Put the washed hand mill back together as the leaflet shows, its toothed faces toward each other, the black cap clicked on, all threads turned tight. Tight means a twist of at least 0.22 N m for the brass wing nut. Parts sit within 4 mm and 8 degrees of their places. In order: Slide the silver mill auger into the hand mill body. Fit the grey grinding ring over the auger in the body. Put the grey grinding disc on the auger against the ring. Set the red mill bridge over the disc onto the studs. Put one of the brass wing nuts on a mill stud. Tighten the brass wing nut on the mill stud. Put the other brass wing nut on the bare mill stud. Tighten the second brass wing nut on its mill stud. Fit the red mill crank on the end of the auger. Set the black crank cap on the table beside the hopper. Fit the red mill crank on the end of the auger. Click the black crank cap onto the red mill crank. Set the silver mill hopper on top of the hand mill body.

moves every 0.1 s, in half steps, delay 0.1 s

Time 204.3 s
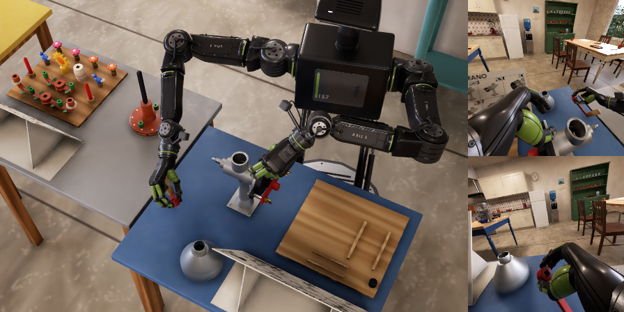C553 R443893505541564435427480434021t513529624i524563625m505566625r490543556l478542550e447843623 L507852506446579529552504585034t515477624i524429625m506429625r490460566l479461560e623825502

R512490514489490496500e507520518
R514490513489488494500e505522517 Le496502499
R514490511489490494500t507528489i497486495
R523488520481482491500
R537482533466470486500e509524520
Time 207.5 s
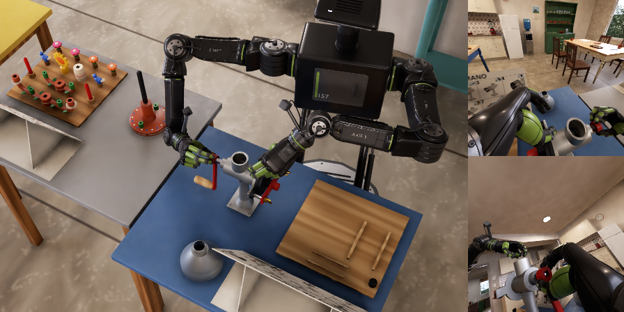C553 R473878533587502450464432436021t516528624i523564625m506565625r490543556l478542550e448845624 L507852506446579529553504585034t515477624i524429625m506429625r490460566l479461560e623825502

R513496498
R513496496
hold
hold
R510494500500498498500
R508496501503498496500
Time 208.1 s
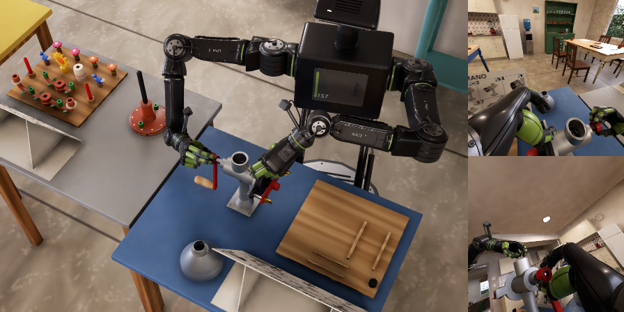C553 R473878533586502450464432436021t516528624i523564625m506565625r490543556l478542550e448845623 L507852506447579529553505585034t515477624i524429625m506429625r490460566l479461560e623825502

R506496503509500494500
R504496503514500492500t500529489i499486495e503498517
R501496504512502492500
R504496503509500495500
R504496501
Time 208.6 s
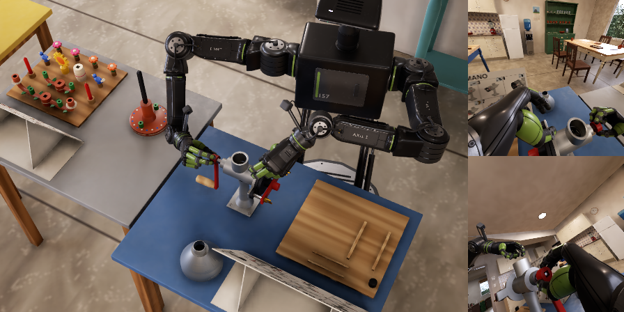C553 R474878533587501450460440430021t514529624i524563625m506566625r490543556l478542550e448845626 L507852506446579529552505585034t515477624i524429625m506429625r490460566l479461560e623825502

R506496499e497494493
R506496499500500500500
Rt504529489m499486495
hold
hold
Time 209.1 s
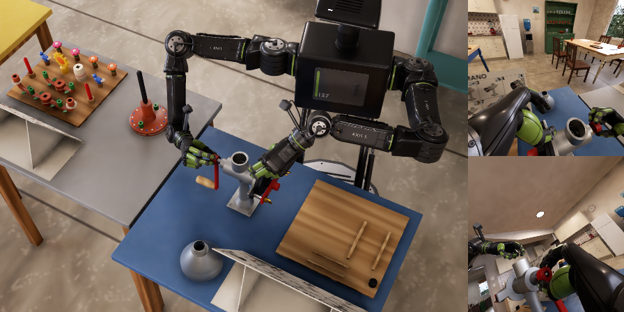C553 R474878533587501450460442429021t514529624i525563625m506566625r490543556l478542550e448844626 L507852506446579529553504585034t515477624i524429625m506429625r490460566l479461560e623825502

hold
R504496501500502500500
R508496499502502500500
R513496498506502499500
R515494497511502496500
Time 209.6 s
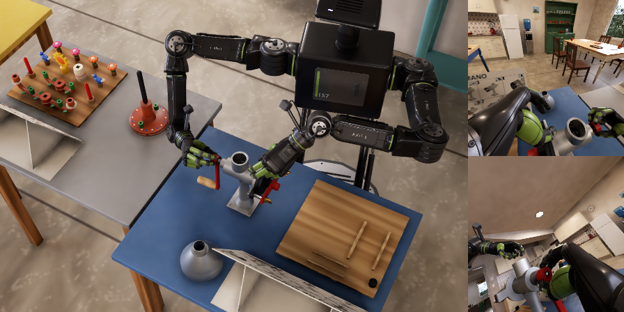C553 R475878533586501450459443429021t514529624i524563625m506566625r490543556l478542550e449844627 L507852506446579529552504585034t515477624i524429625m506429625r490460566l479461560e623825502

R515496495511502494500
R515496495509502495500e497492504
R511496496t505529489m500486494
R509496497502500500500
hold
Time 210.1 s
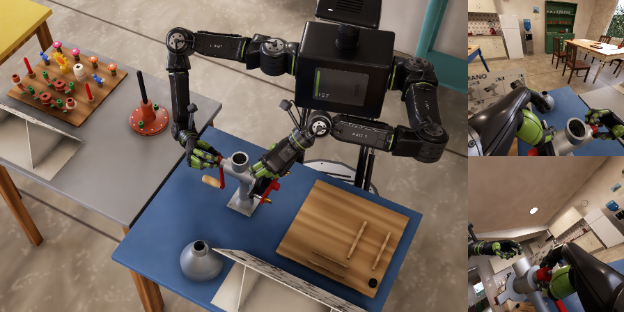C553 R478878531585502448456450425021t514529624i525563625m506565625r490543556l478542550e449844629 L507852506446579529553505585034t515477624i524429625m506429625r490460566l479461560e623824502

hold
R508496499500500500500
hold
Rt504522493i498490497m500490496 L506496501
Rt501508498i499497499m500496499 L517488497501496494500
Rt500499500i500501500m500501500 L530478493500490488500
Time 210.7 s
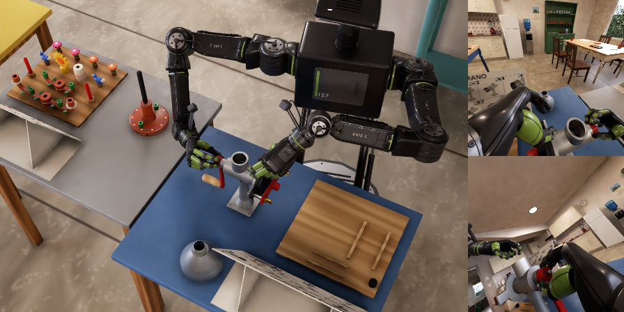C553 R478878531585502448455451425021t514528624i525563625m506566625r490543556l478542550e449844629 L507852506447580529552504585034t515477624i524429625m506429625r490460566l479461560e623824502

Rt500497500i500503500m500503500 L551462489502482480500
Rt500496500i500505500m500505500 L570448484501474472500
Rt501490500i500511500m500511500r500498504l500498504 L581438480500468465500
Rt501492500m500508500l500499503 L581438478500466464500
Rt501495500i499506501m500504500r500498507l501498506 L581438480498466465500e506426536
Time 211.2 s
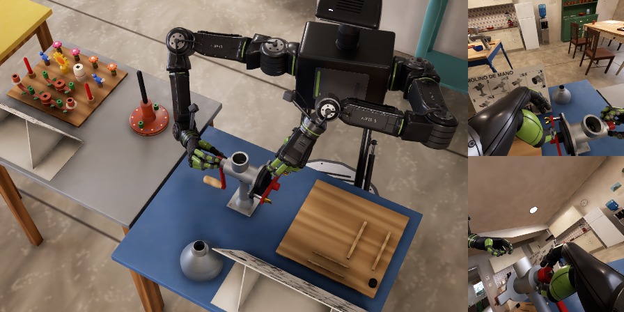C553 R479878531586502448456451425033t514522624i525569625m506572625r490543557l478541551e449844628 L522842501459589521535494594034t515478624i524429625m506429625r490460566l479461560e627811505

R500500502t500499500m500499500r500500504l501499503 L583438478496466465500e503428539
R497498504t500501500r500500504 L585436479494464466500
R495496505r500500502l500500502e496494499 L585438479491462468500
R484494507r500500502e498490502 L581440478491464470500
R473492503500500502500r500500502 L575446481491466472500e498440548
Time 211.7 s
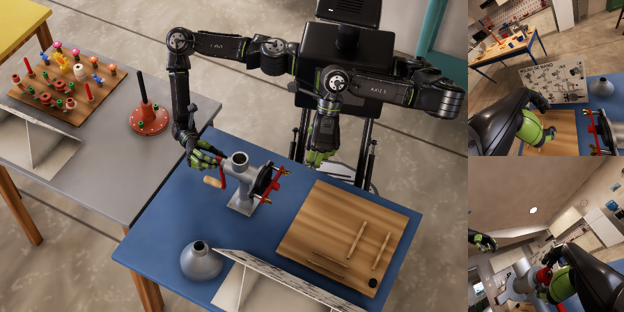C553 R478878531585502448456450425042t515518624i524575626m506575625r490541564l478539557e449843629 L544826495483598507500493600034t515478624i524429625m506429625r490460566l479461560e629794515

R467480482499500506500l500500502 L557458486492474478500e497442550
R465466455499498508500r500499501 L538470493495482485500e497458542
R471452426498500512500l501500501 L521486496e496478524
R481446401498500514500t500510499 Le497492508
R484436385495502515500t498526500
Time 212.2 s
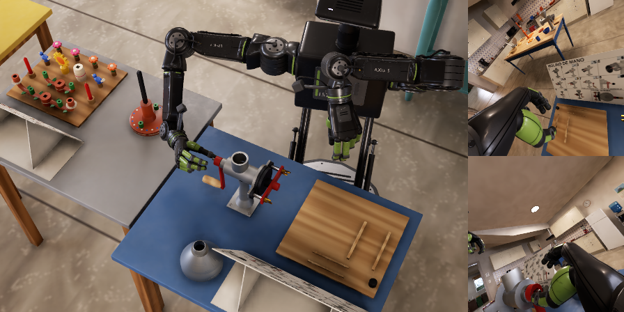C553 R469873525586507449460448425064t517497624i524575626m506575625r490540566l478539559e448843625 L557817492499600500479500598034t515478624i524429625m506429625r490460566l479461560e629783525

R496438373495502517500t495534499 L502504488500500500500
R506444383497502520500t499510499
R512440397496502522500t499499500
R525440407496502524500t499495501
R540444412495502526500t500496501e503476423 Le498500502
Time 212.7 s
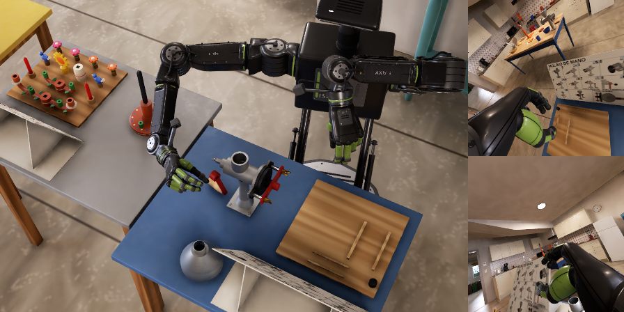C553 R467858495584519449470439426038t515523624i524575626m506575625r490540566l479539559e445842606 L558817489499600500479500598034t515478624i524429625m506429625r490460566l479461560e630783525

R560452415497502528500
R579460423499502530500t500499500 L504498499
R595474436499502530500
R604484449501502531500
R612494463503502531500
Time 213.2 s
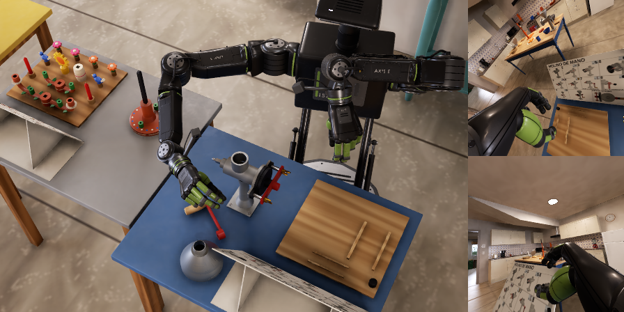C553 R483848473576539448485432428042t515519624i524575626m506575625r490540566l479539559e447836588 L558817490499600500479500598034t515478624i524429625m506429625r490460566l479461560e629783525

R614502474503504529500
R609512479503504527500e516488454
R602518484506504523500
R579514488505502519500
R552510493504502513500
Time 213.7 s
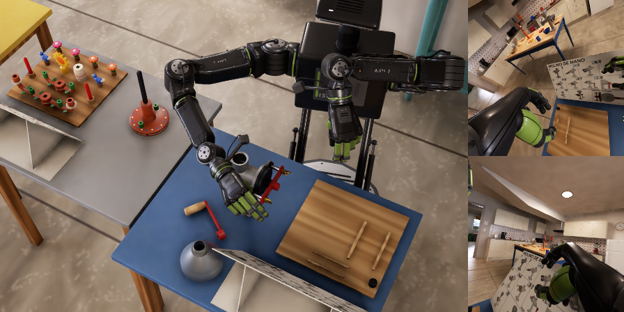C553 R512851465562558448501433426042t515518624i524575626m506575625r490540566l479539559e451833576 L558817490499600500479500598034t515478624i524429625m506429625r490460566l479461560e629783525

R525502498
R510498502
hold
hold
hold
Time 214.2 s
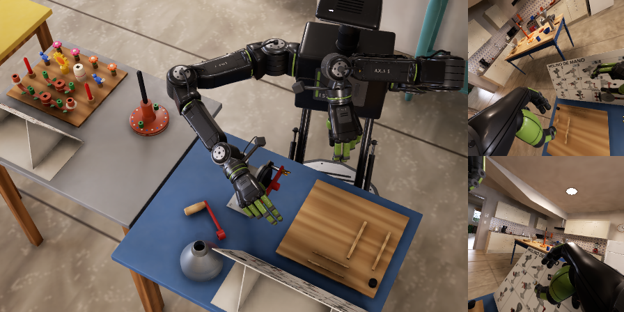C553 R518852464558563448504434425042t515518624i524575626m506575625r490540566l479539559e453834573 L557817491499600500479500598034t515478624i524429625m506429625r490460566l479461560e629783525

hold
R502498502 L506500501
L506500501
L506498501
hold
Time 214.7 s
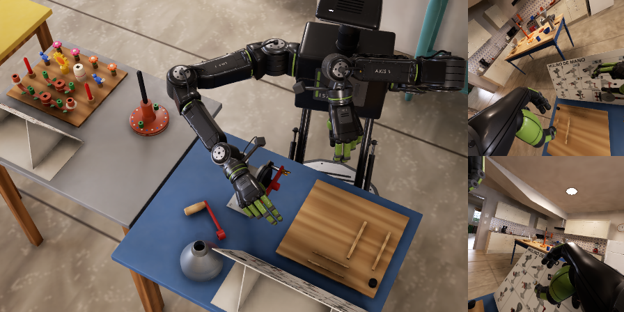C553 R518852464559563448504434425042t515518624i524575626m506575625r490540566l479539559e453834573 L558817490499600500479500598034t515478624i524429625m506429625r490460566l479461560e630783525

hold
hold
R519502497501502504500
R540510493503502509500
R567520488505504515500
R588530483509506520500
